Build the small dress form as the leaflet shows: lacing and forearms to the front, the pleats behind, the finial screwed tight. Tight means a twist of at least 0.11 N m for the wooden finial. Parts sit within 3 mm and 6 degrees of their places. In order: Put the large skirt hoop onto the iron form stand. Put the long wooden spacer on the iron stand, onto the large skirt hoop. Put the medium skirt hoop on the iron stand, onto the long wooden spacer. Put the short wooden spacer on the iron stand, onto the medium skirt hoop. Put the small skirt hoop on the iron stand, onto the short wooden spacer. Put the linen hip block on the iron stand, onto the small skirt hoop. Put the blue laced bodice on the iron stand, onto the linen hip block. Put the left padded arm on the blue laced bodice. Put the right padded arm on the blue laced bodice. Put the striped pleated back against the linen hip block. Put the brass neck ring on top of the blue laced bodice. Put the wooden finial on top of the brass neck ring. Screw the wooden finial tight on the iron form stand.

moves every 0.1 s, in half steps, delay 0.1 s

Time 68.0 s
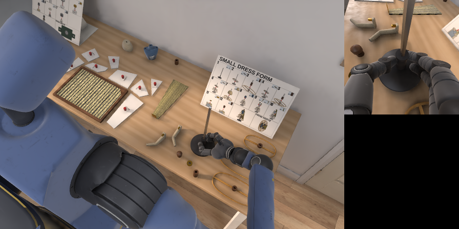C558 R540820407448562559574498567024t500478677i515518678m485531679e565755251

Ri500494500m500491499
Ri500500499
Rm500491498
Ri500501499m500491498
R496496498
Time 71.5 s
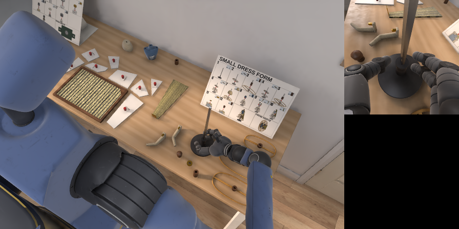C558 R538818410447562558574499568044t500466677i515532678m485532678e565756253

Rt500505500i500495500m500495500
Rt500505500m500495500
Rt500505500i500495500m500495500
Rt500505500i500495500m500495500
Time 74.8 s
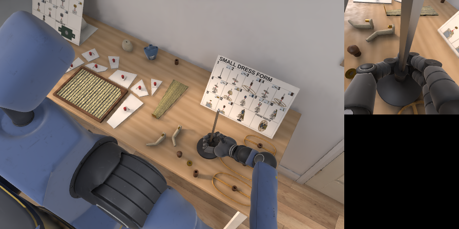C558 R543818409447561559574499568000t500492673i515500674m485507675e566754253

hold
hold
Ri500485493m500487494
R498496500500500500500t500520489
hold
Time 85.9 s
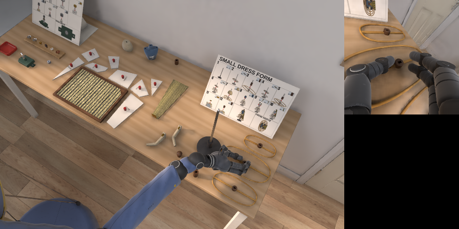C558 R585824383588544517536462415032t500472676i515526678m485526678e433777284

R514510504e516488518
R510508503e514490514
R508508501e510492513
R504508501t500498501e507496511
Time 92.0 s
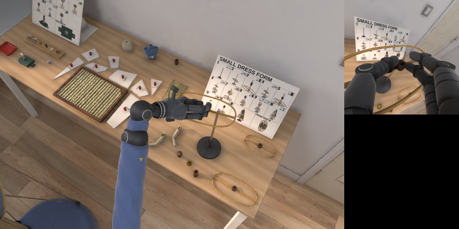C558 R529730402581544539556462426019t500482679i515526678m485520682e457757263

R548500516
R545498514502500498500
R537498513
R529498512502498498500e482516530
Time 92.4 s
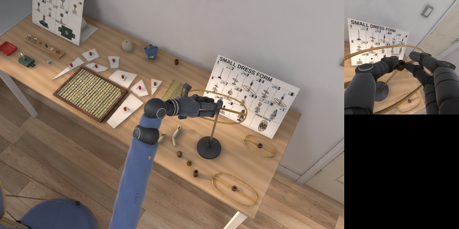C558 R540730405581544540556463426019t500482679i515526678m485520682e450764272

R523496509e487512523
R517498506e489510519
R507496505e494504511
R500496502500500500500e495502505
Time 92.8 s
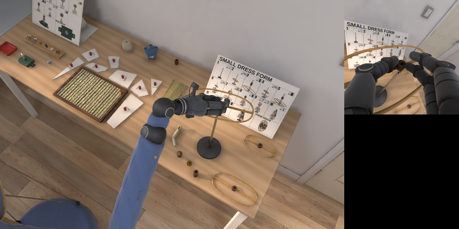C558 R546731407580543541557464426019t500482679i515526678m485520682e448767277

hold
hold
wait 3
R498494502
hold
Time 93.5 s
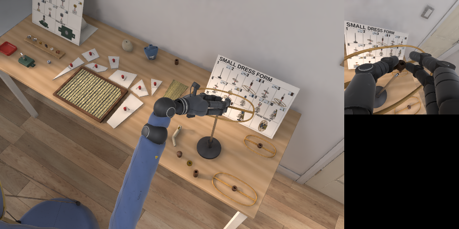C558 R547731407580543541557464426019t500482679i515526678m485520682e448766277

hold
hold
R494498499
R492500497
R491502495
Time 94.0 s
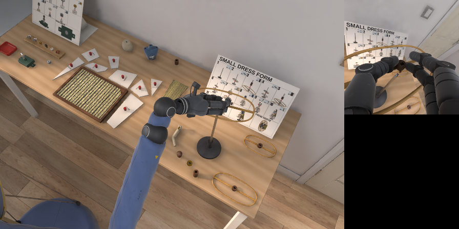C558 R547731407580543541557464426019t500482679i515526678m485520682e448766277

R491504495
R491504495
R491504495500502500500
R491502495
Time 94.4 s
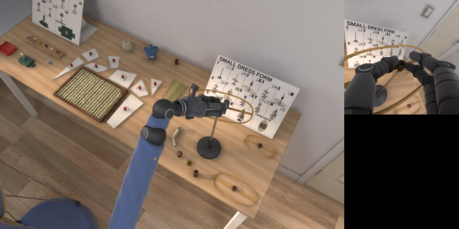C558 R545732406580543541557464426019t500482679i515526678m485520682e447767275

R490504497
R492506499
R494508499
R498508500
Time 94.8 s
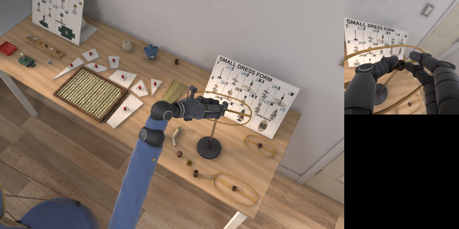C558 R544734405581543540557464426019t500482679i515526678m485520682e447766273

R498508502
R496506501
R496506501
R496508501
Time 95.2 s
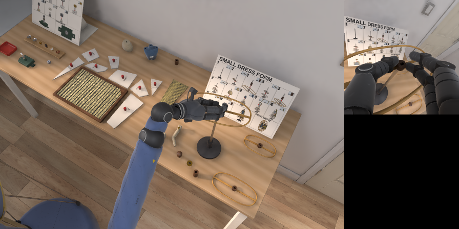C558 R544736405581543540557464426019t500482679i515526678m485520682e447767272

R496508501
R496508501
R496508499
R496508499
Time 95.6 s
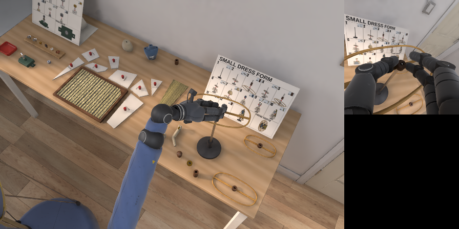C558 R544738405581543540557464426019t500482679i515526678m485520682e446767271

R496508499
R496504501
hold
hold
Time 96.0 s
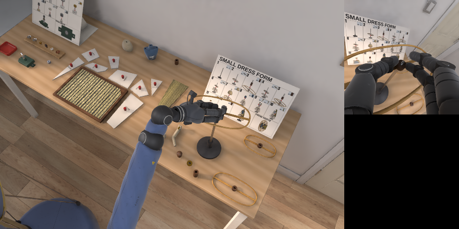C558 R544740405581543540557464426019t500482679i515526678m485520682e446768271

R496518501e495506493
R496544501e490508485
R496570499e482514480
R496582501e476516481
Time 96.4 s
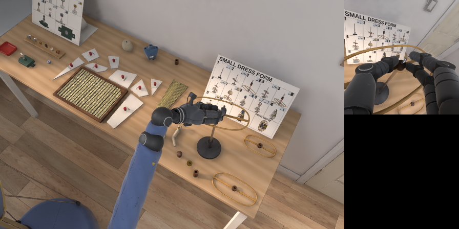C558 R544745405581543540556464426019t500482679i515526678m485520682e445768269

R496592501e474518483
R496594501e474518484
R496596499e474518486
R496594501e475518491
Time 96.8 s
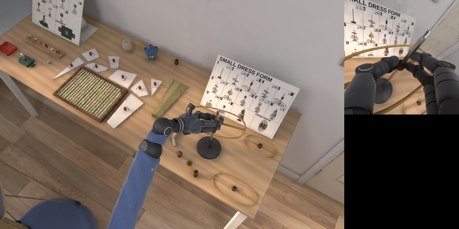C558 R544764405581543540557464426019t500482679i515526678m485520682e441771265

R496590501e474516495
R496584501e478516497
R496576499e480514499
R496572499e482514500
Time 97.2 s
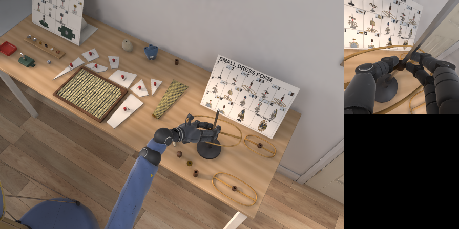C558 R545783405581543540556464426019t500482679i515526678m485520682e436774264

R496562501e484510502
R496554501e485508504
R496546499e487506504
R496542499e490506503
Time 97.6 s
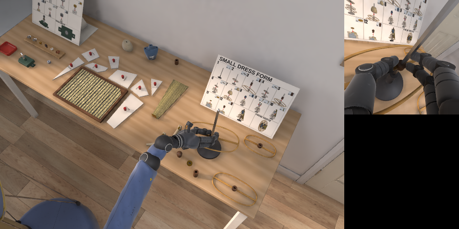C558 R544797405581543540556464426019t500482679i515526678m485520682e433776264

R496536501e494506503
R496530501
R498520502
R496514499
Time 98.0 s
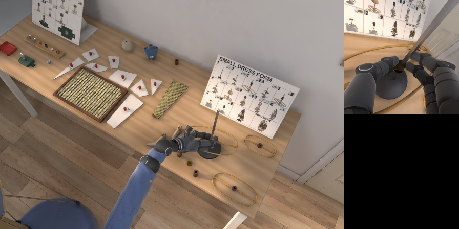C558 R544806405581543540556464426019t500482679i515526678m485520682e431777264

R496506499
hold
hold
Rt500503499m500494498
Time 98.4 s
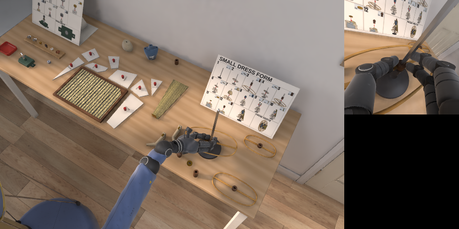C558 R544808405581543540556464426019t500482679i515526678m485520682e431778265

Rt500499500m500499500
Rt500498500i500502500m500501500
R498498502t500497500i500503500m500502500
Rt500496499i500505500m500504499
Rt500489499i500508500m500509498
Rt500481497i500516500m500514497
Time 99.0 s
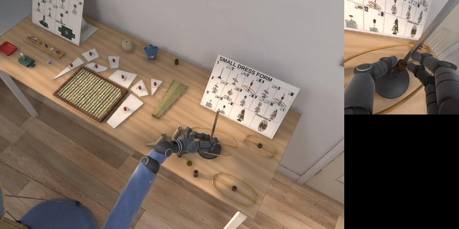C558 R544808405581543540557464426026t500478679i515530678m485523681e430778265

Rt500486498i500512500m500510497
Rt500494498i500506500m500505498
Rt500501500i500499500m500500499
Ri500495500
Rt500502500i500493500m500499500
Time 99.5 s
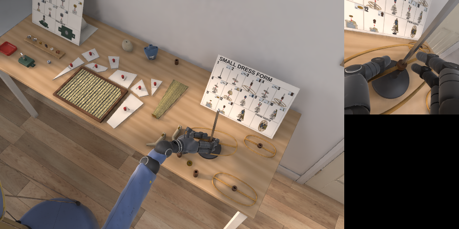C558 R544808405581543540557464426050t500465677i515541678m485534678e431778265

Ri500493500
hold
R492488497i500497500
R485474494
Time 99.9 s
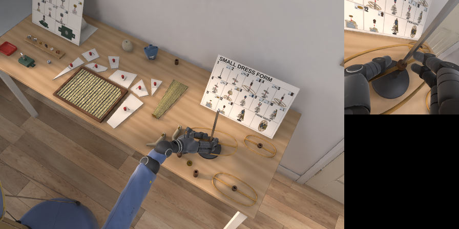C558 R544808405581543540557464426045t500466677i515534678m485533678e431778265

R468466486
R445466473e489502460
R429470457499500504500e481502441
R427472440499500510500e477500426
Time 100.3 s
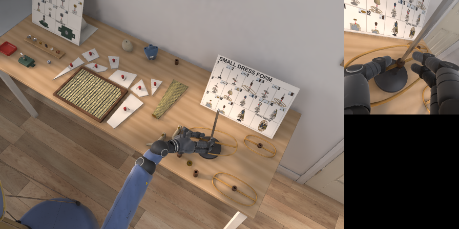C558 R538803402580543541557464426045t500466677i515533678m485533678e429778260

R441478428498498512500e472498418
R457494414499496510500e472492406
R468510405497496508500e470488401
R474522406495498507500e472484408
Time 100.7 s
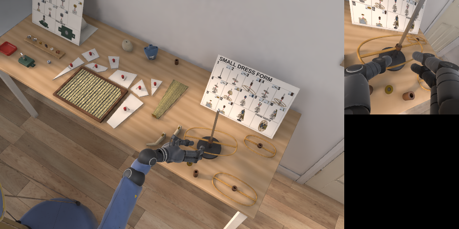C558 R526799387577549541560468427045t500466677i515533678m485533678e423778243

R475530416493498507500e472484420
R477532428493500505500e476484432
R479530445493500505500
R487526462495500505500
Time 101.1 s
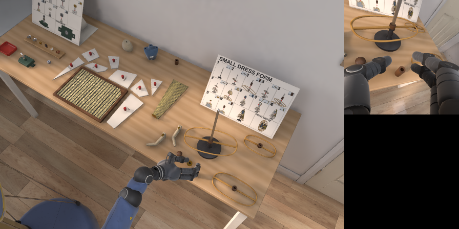C558 R520805370574554540563468429045t500466677i515533678m485533678e418774226

R493518479496500503500
R495508491
hold
hold
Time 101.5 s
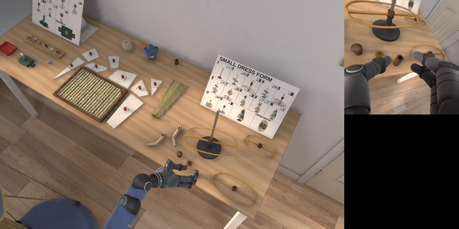C558 R519810364572557539564467430045t500466677i515533678m485533678e416774221

hold
R503506504
R511516509
R516526514
R518528514e508506519
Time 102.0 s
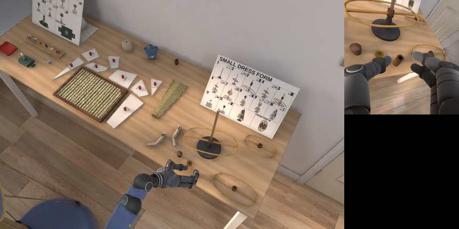C558 R520812365572557539564467430045t500466677i515533678m485533678e416774223

R519528512e508504519
R517526512e506504519
R515522512e504506517
R511520509e504504515
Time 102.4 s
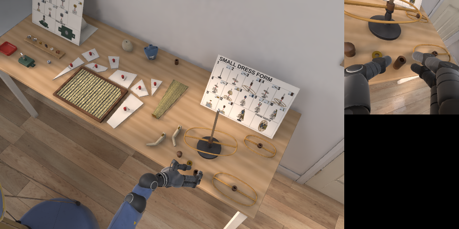C558 R524818368572557539563467430045t500466677i515533678m485533678e417775227

R509516507
R509512505
R507508505
R503504504
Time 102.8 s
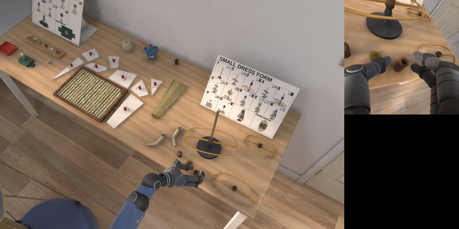C558 R527822369572557539564467430045t500466677i515533678m485533678e418776230

R500502502
hold
hold
hold
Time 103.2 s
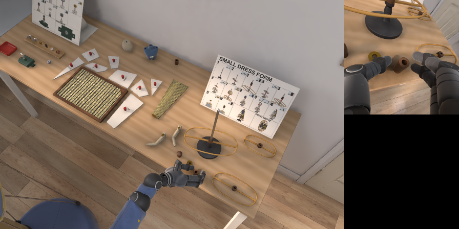C558 R528823370572557539564467430045t500466677i515533678m485533678e418777231

R498494502
R496490499
R494490499
R494492499
R496494499
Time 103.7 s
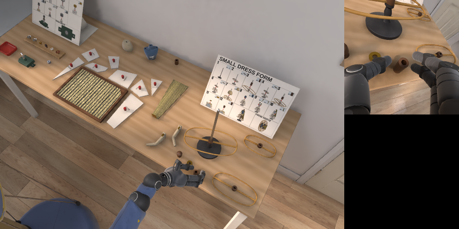C558 R527822369572557539564467430045t500466677i515533678m485533678e418776230

hold
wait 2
Rt500516500m500489501
hold
Rm500489501
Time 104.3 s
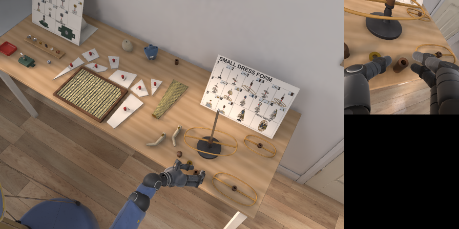C558 R527822369572557539564467430041t500468677i515533678m485532678e418776230

Rm500488499
hold
Rt500502500m500488498
Rt500503499m500485496
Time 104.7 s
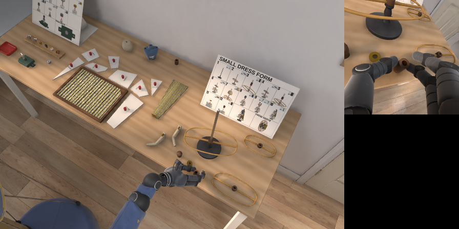C558 R527822369572557539564467430023t500480677i515533678m485520679e418776230

Rt500505498m500483494
Rt500508497m500482492
Rt500511496m500482492
Rt500514495
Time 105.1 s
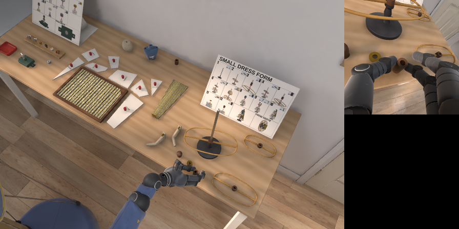C558 R527822369572557539564467430023t500478678i515533678m485515679e418776230

hold
R498494502
R498476502
R498454502e511494493
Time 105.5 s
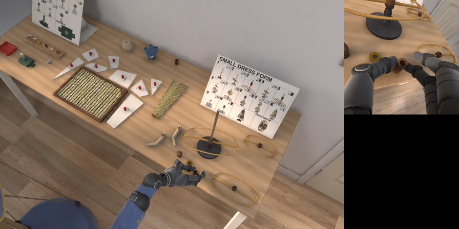C558 R527822369572557539564467430023t500479677i515533678m485515678e418776230

R500424502e517488490
R503404504500500498500e519486492
R511390511502500498500e524488505
R516388520e526494519
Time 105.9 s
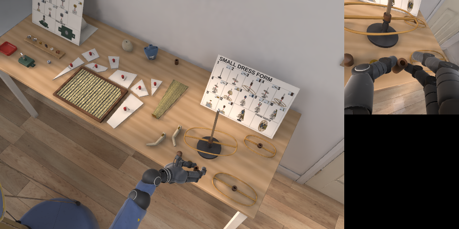C558 R528809370572557539563467430023t500479677i515533678m485515678e420774229

R521386525500502500500e528500536
R525388527e528502550
R529388528500504502500e526506562
R530388530
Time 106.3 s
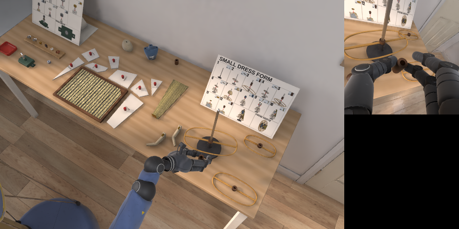C558 R532786374573557539563467429023t500479677i515533678m485515678e426774235

R532390530498502500500
R532392530e520508591
R532390530498502498500e524504594
R532390530e526502598
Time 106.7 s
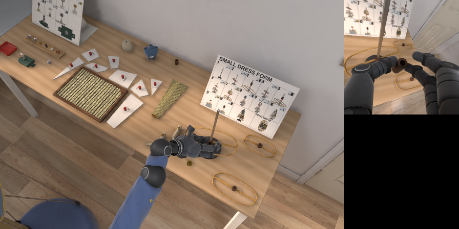C558 R539764380573557537562467428023t500479677i515533678m485515678e432775251

R530392532501500496500e525496600
R530392536
R527398544501500496500
R523404553501498496500
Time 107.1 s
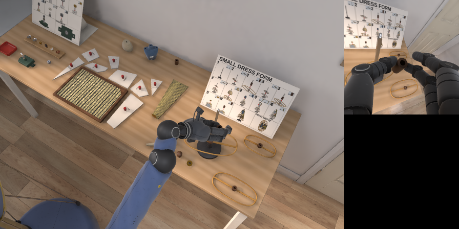C558 R546742387574556537561466428023t500479677i515533678m485515678e437775273

R516422561500498500500
R507444568499498504500
R498470562499498504500
R496486548499498504500
